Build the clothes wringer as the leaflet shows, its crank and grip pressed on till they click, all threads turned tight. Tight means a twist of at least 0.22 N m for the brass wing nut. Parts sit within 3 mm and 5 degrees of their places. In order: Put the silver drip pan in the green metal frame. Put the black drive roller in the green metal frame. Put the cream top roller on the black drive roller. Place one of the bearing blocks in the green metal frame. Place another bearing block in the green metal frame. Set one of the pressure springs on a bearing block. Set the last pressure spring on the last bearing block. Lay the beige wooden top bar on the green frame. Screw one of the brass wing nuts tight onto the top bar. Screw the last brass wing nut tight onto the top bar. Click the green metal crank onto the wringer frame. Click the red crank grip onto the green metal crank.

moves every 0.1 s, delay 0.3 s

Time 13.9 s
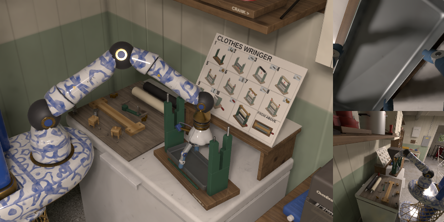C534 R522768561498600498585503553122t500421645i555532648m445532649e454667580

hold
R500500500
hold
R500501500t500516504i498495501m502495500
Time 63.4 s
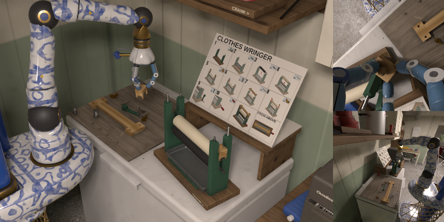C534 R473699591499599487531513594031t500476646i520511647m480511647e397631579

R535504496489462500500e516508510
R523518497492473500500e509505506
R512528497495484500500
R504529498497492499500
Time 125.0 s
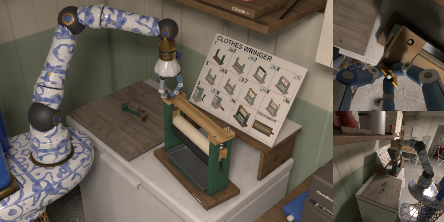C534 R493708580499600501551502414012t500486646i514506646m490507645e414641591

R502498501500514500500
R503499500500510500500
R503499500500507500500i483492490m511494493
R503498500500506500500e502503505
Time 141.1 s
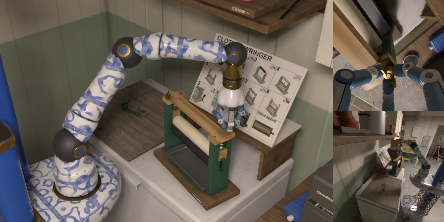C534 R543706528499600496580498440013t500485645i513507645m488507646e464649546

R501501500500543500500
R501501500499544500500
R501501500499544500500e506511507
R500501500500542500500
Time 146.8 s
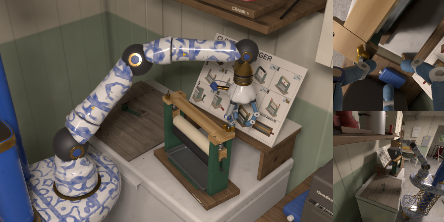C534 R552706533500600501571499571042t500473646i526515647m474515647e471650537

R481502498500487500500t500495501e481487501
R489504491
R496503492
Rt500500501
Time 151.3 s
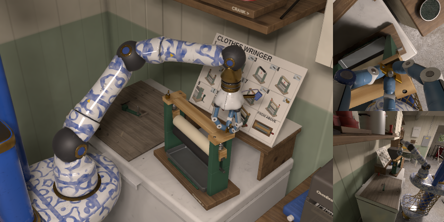C534 R542708529500600502454501411011t500486644i518505646m493506642e466655554

R503499497500507499500
R504498497500507499500
R504498497500507500500
R501500499500498500500
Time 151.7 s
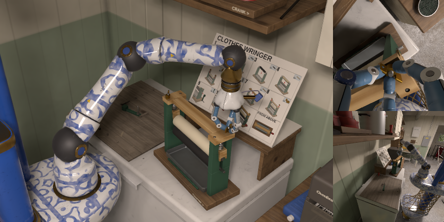C534 R542708529499600502447501415011t500487644i518505646m493506642e466656554

hold
hold
hold
hold
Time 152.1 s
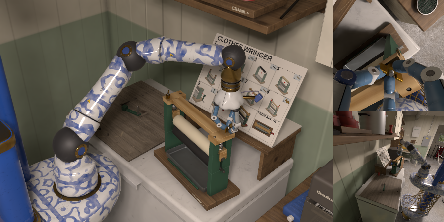C534 R542708530500600501446501416011t500487644i519505646m494505642e466656554

R500500500
hold
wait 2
R501500499501491500500t500505498i487496495m503497498
R502501499501481500500t500501500i497499499m501499500
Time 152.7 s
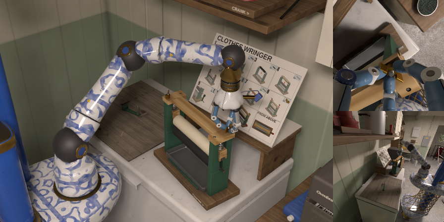C534 R541708530500600501446501416010t500488644i519505646m494505641e465656554

R501500499501477500500t500499500i501500500m500501500
R501500500500477500500t500498500i502500500m500501500
R501500500500483500500t500498500i503500500m499502500
R501498500500491500500t500497500i503500500
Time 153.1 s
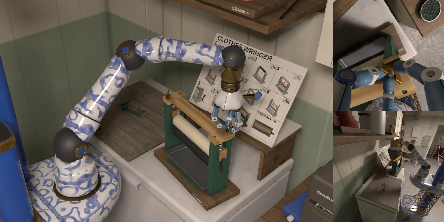C534 R542708529500600502465502406012t500487644i519507646m492505642e465654552

R500493500t500492501i506504500m492506501
R500486499t500487501i506507500m485510502
R500480499t500488502i504506500m485509503
R499476501i501504500m490505503
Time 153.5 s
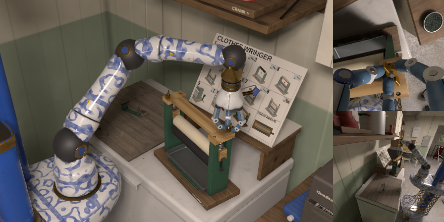C534 R542707530500600502482502402020t500483644i523508646m489507643e465653551

R495474506500499500500i500502500e497496497
R489475513500497500500t500498500m498500501e490494502
R477479527500493499500t500499500e474488510
R466485540500490498500e458483516
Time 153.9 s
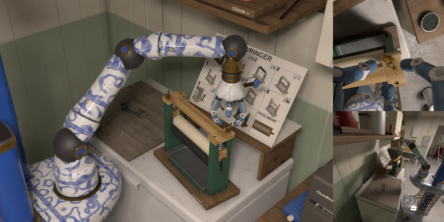C534 R541697530500600502482502402042t500471646i526514646m475515646e464651549

R457492550500488498500e447483518
R455499554500487498500e444485516
R454503555500487498500e444489513
R453506556500487498500e447493510
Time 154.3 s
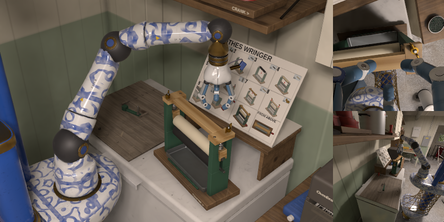C534 R528691545502600502495502400043t500470646i526514646m474515646e448645554

R453508556500487498500e451497508
R454510556500487498500e455500507
R456513555499487498500e459503508
R457517555499487499500e464507508
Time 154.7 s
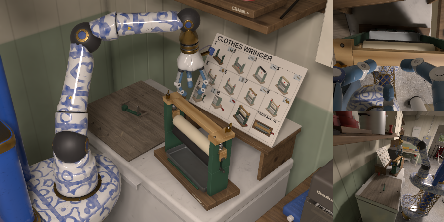C534 R509693568506600503514502401043t500470646i526514646m474515646e425641559

R458523554499488499500e467510509
R460529553500488498500e470512510
R462535551500487498500e473514511
R464539548499486498500e476516513
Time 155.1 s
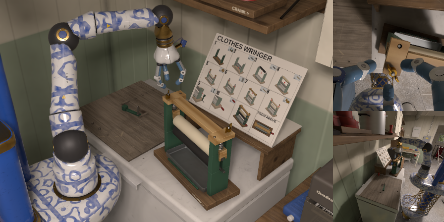C534 R491700591509600502532499405043t500470646i526514646m474515646e409644563

R465542546499486498500e478519514
R466544546499486498500
R467546545499486497500
R469547545499487497500
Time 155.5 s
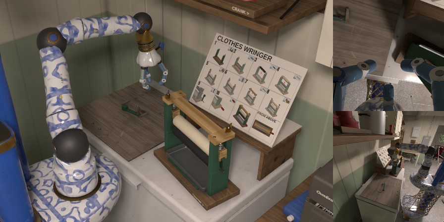C534 R475716612512599502550496413043t500470646i526514646m474515646e398651568

R469547545500488498500
R469547546500489498500e490532520
R469547546500489498500e491536520
R469547546500490498500e495537520
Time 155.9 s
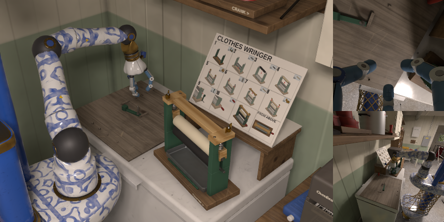C534 R461736630515599502565491424043t500470646i526515646m474515646e392662575

R471546545500491499500e499538519
R473543543500492499500
R478535535500493499500
R485524524
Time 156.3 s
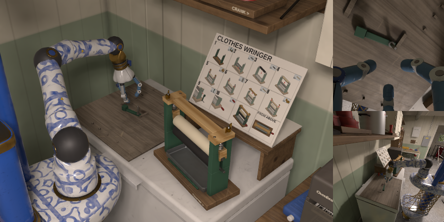C534 R448755649518598502574488434043t500470646i526514646m474515646e389678584

R493512513501498500500
hold
hold
R500499500
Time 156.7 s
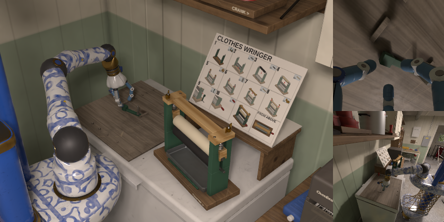C534 R441766660519598503578486439043t500470646i526514646m474515646e391689589

hold
hold
hold
R501499500
hold
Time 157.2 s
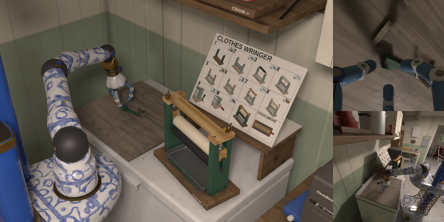C534 R441766661519598503578487439043t500470646i526514646m474515646e391688589

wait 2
R502510500i499500500m501500500
R505519500t500504499i494497498m506497498
R505521501t500502500i498499500m501499500
R503516501t500503499i497498499m503498499
R502509500t500507498i492495497m508495497
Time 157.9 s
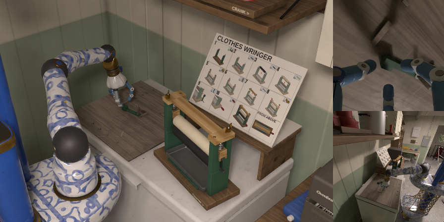C534 R442769661519598503578487439043t500470646i526514646m475515646e392690589

Rt500501500i499500500m501500500
Rt500504499i494497498m506497498
Rt500496502i505503503m495503503
Rt500499501i501501502m498501502
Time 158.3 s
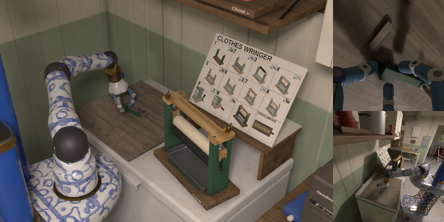C534 R443775661519598503578487439029t500476645i519511644m481511644e393693590

Rt500502502i503502502m500500502
Rm503498500
Rt500505500m504497500
Rt500506500m504498500
Rt500506500m504498500
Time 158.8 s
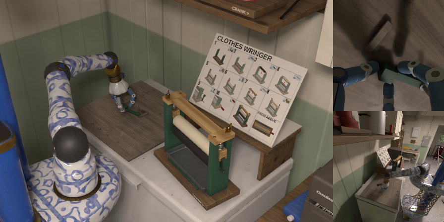C534 R443775661519598503578487439032t500476647i521512647m480512647e393692590

Rt500502499i497498499m502499499
Rt500504497i492495497m507496496
Rt500506496i491494496m509495495
Rt500507497i492495497
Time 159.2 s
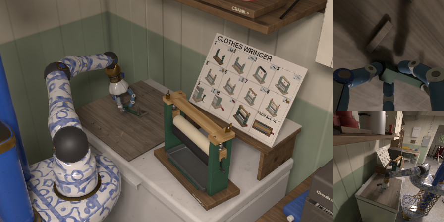C534 R443775661519598503578487439026t500481648i522513647m483510647e393692590

Rt500508497i491496496m510495496
Rt500509496i489495495m511494494
hold
R500497500
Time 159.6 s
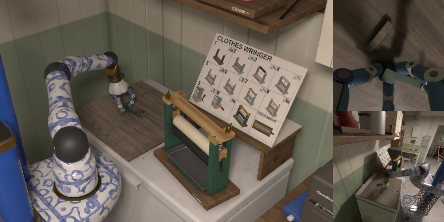C534 R443775661519598503578487439022t500482646i519510646m485508645e393692590

R500484499
R499470497
R498466492e493481493
R496472487499500500500t500504498i489495495m512496494e489483491
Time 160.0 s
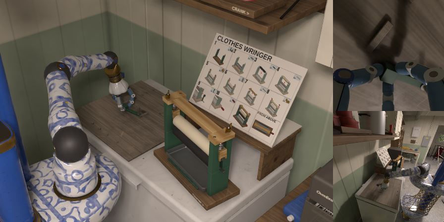C534 R443772661519598503578487439020t500483645i518510645m485507645e393691590

R493484481i487495494m514495494e484484488
R493496475t500505498i485495493m516495492e481485487
R497510473t500506497i483494492m517494491e482491489
R500518475t500507497i483494491m518494490e487497493
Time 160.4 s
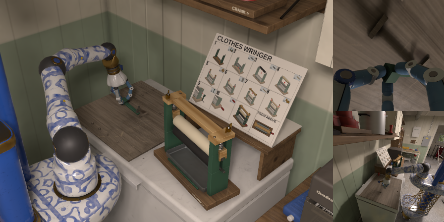C534 R441762656518598503579487440017t500487644i518509645m485507645e389683586

R501514485i483494491
Rm519494490
R500500499i483494491
Rt500505497i482495491m519495490
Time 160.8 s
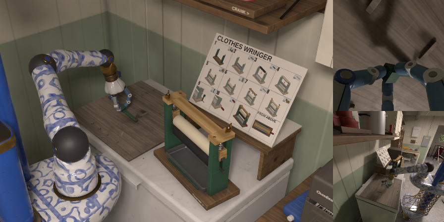C534 R440767646519598503579487440016t500488644i517509645m485507645e383681582

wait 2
Rt500505498m520495490 B500496500
B502485500
Rm520495489 B504470499
Ri481495491 B505456499
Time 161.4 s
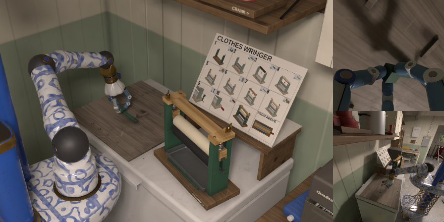C534 R440767646519598503579487440016t500488643i517509645m485507645e383681582

Rt500504498 B506447500
Rm521496489 B507444500
Ri481495490 B507446500
B506452500
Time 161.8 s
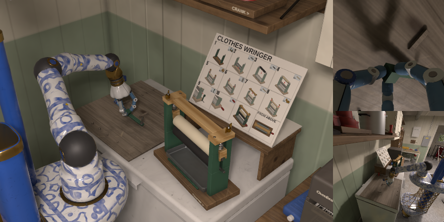C534 R451767637519598503578487439016t500487644i517509645m485507645e396681571

B504463500
Rt500503499i480495490 B502479500
R499500501
Rm521496489
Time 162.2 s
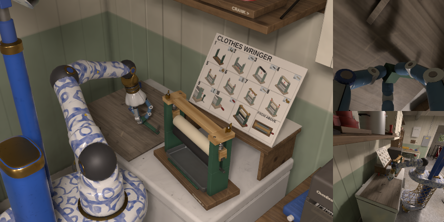C534 R468767623519598503578487439016t500487644i517509645m485507645e411681558

hold
hold
Rm521497489
Rt499502499
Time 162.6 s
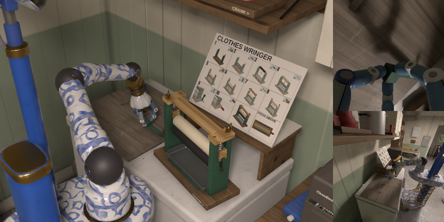C534 R470767621519598503578487439017t500487644i517509645m485507645e412681557

hold
Ri479496489
hold
hold
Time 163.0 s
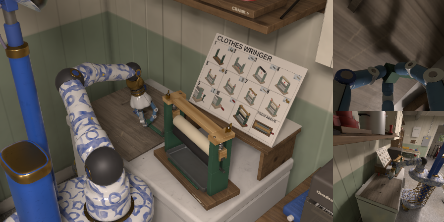C534 R470767620519598503578487439017t500487644i517509645m485507645e412681557

R501483498501500500500i480496490m521498490
R502464497503501501500t499501500
R502446496504501502500t499501500m521498489
R503437495504501502500t499501500i480495489e503467482
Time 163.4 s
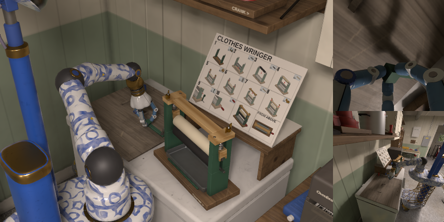C534 R470765620519598503578487439017t500487644i517510645m485507645e412679556

R503431495505501502500t499501500e504467480
R504430494505501502500t499501500i479495489m522498489e506468480
R505430493505501503500t499501500e509469480
R508431490505501503500t499500500i480496490
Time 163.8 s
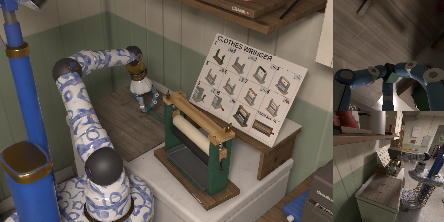C534 R471740619516598510578494438017t500487644i517510645m485507645e413665549

R513434484505501503500t499500500
R519437478505501502500t499500500
R526443470505502503500t499501500
R531449463505502503500t499501500e518474474
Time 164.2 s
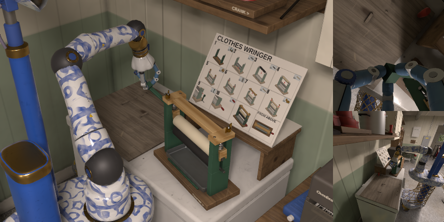C534 R474712615512598518577503436017t500487644i517510645m485507645e418652539

R537458457504501503500t499501500e518476473
R540466454504501502500t499501500e520478472
R543474451504501502500t499501500e522480471
R544480448504501502500t499501500e523483472
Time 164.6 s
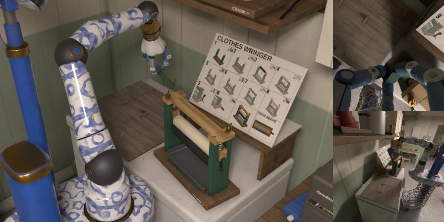C534 R487690601508596526576511436017t500487645i517510645m485507645e426640527

R545485447503501502500t499501500
R545490446503501502500t499501500
R545493445504501503500t499501499
R543496444506501504500t499501499
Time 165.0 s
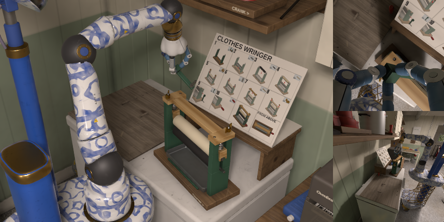C534 R505681580505595532574518436017t500487645i517510645m485507645e435632515

R541500442508502505500t499500499
R539504440510502506500t499500500
R536509438512503507500t499501500e542497430
R532514437514503509500t499501500e542505425
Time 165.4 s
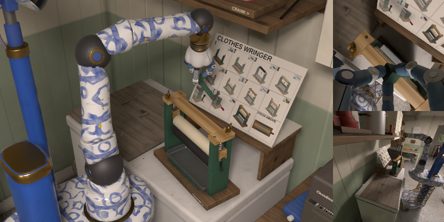C534 R523680557499591541572529437017t500487644i517510645m485507645e448628501

R526522438516503512500t499501500i480495490e540514429
R521530439518502514500t499501500e538523432
R517538442520502516500t499501500e538532432
R513546447521502518500t499501500e539542433
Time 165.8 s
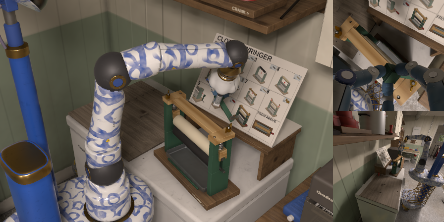C534 R536686532489580559564551442017t500487645i517510645m485507645e466630471

R511555458521502519500t499501499e541552439
R510563469520501518500t499501499e543562448
R509568483518500517500t499501499e544568459
R507570494516499516500t499501500e542571471
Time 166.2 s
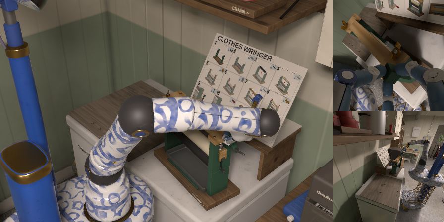C534 R542704511473554580545580461017t500487645i517510645m485507645e482647443

R505569503514499514500t499500500e539570483
R504564508512499512500t499500500e534566492
R503550510509499509500t500508495i485491492m516492491
R502535509505499506500
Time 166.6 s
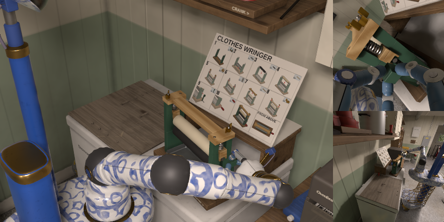C534 R545732507462524590524596484017t500487645i517510645m485507645e500677430

R501518505
Rt500505497i484493492m517493491
R500499500500501500500
Rm517494491
